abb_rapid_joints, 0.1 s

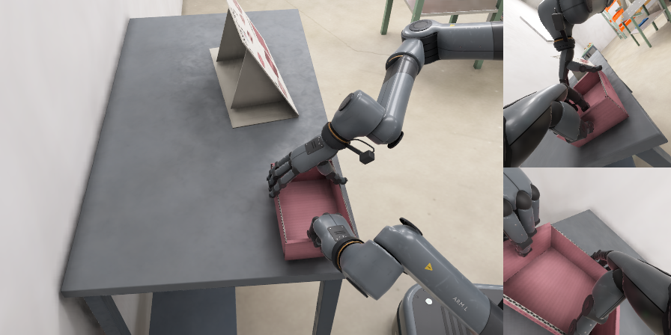R joints 59 44 -66 109 40 -74 66, 593 -22 55, -4 -1 -100, 98 20 -4, 96, tips 17 -34 109, 32 129 110, 6 127 118, -20 128 111. L joints 16 35 -11 115 72 -69 -41, 557 126 49, 23 -25 -94, -29 90 -32, 0, tips 16 -40 122, 25 -64 124, 6 -45 63, -14 -42 57. Torso joints 630. Base. Camera 631 671 845, 9 -69 -72, -100 -9 -3
T_ROB_R: MoveAbsJ [59.3,44.3,-66.1,108.8,39.9,-73.9,66.2], vmax, fine, tool0;
T_ROB_R: g_MoveTo 96.0;
T_ROB_R: Set_thumb [17.2,-34.3,109.4];
T_ROB_R: Set_index [31.6,128.7,109.9];
T_ROB_R: Set_middle [5.6,127.0,118.0];
T_ROB_R: Set_ring [-20.1,127.9,111.5];
T_ROB_L: MoveAbsJ [15.8,35.1,-11.4,114.6,72.2,-69.1,-41.4], vmax, fine, tool0;
T_ROB_L: g_MoveTo 0.0;
T_ROB_L: Set_thumb [16.2,-39.7,121.8];
T_ROB_L: Set_index [25.1,-64.4,124.3];
T_ROB_L: Set_middle [5.6,-44.8,63.4];
T_ROB_L: Set_ring [-13.5,-42.5,57.0];
Set_torso [629.7];
Set_base [0.0,0.0,0.0];

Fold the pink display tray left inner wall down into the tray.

T_ROB_R: MoveAbsJ [58.9,44.2,-66.5,108.4,39.6,-73.5,66.3], vmax, fine, tool0;
T_ROB_R: Set_thumb [17.2,-30.2,112.0];
T_ROB_R: Set_index [30.7,125.5,111.8];
T_ROB_R: Set_middle [5.6,124.0,119.5];
T_ROB_R: Set_ring [-20.1,124.1,113.9];
T_ROB_L: MoveAbsJ [13.5,33.6,-8.2,113.4,77.5,-67.0,-46.5], vmax, fine, tool0;
T_ROB_L: Set_thumb [21.9,-62.2,111.9];
T_ROB_L: Set_index [23.1,-35.6,110.3];
T_ROB_L: Set_middle [5.6,-44.9,63.4];
T_ROB_L: Set_ring [-13.3,-41.7,57.7];
